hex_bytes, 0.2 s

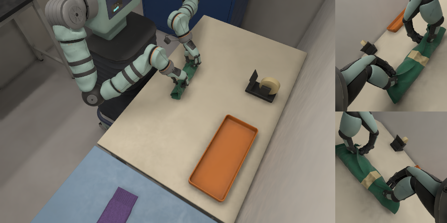R 47 842 663, 3 100 8, 97 0 -25, 13, tips 14 26 103, 18 52 105, 4 51 105. L 101 843 779, -5 100 -7, -80 0 59, 6, tips 13 -33 101, 17 -49 103, 4 -54 104. Base. Camera 883, -1 85 52, 100 1 0

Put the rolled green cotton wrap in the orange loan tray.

800800800800800800CA18008008008007F380B800800800800800800800800800DEF8018358128007ED8148007FF813800800800
